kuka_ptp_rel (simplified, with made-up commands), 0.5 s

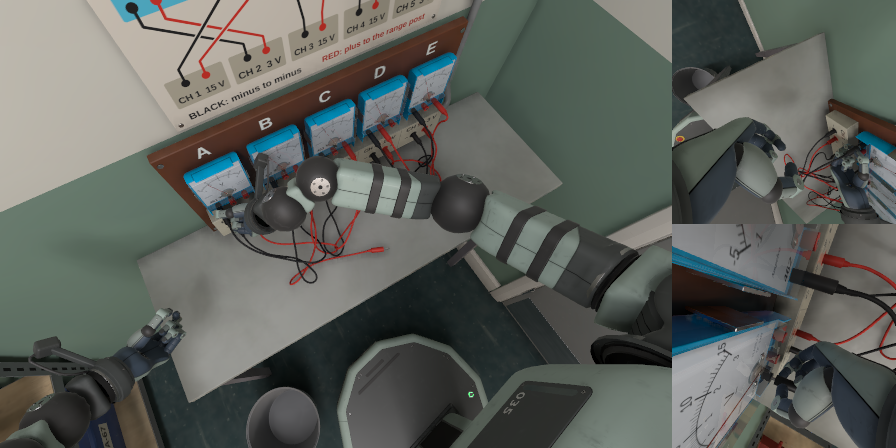R joints 62 4 124 65 52 43 63, 646 80 138, 73 65 -22, -5 -27 -96, 1, tips 10 29 89, 15 47 92, 6 37 53, -8 36 47. L joints 69 63 108 85 56 -29 41, 535 235 169, 28 -96 -5, -3 -6 100, 11, tips 14 -23 90, 14 -56 92, 5 -36 62, -9 -34 55. Torso joints 760. Base. Camera 290 88 762, 29 -24 -93, -66 -75 -1

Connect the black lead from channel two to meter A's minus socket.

R: PTP_REL {A1 -1.20, A2 0.44, A3 -0.05, A4 4.10, A5 1.30, A6 2.43, A7 2.61}
R: GRIP(0.0)
R: SET_thumb({thumb_x -6.2, thumb_y -16.6, thumb_z 8.2})
R: SET_index({index_x -3.7, index_y 16.8, index_z 11.9})
L: PTP_REL {A1 -0.20, A2 0.53, A3 0.21, A4 0.77, A5 -0.21, A6 0.08, A7 0.24}
L: GRIP(11.2)
SET_base({forward 0.1, left 0.0, turn_left -0.05})
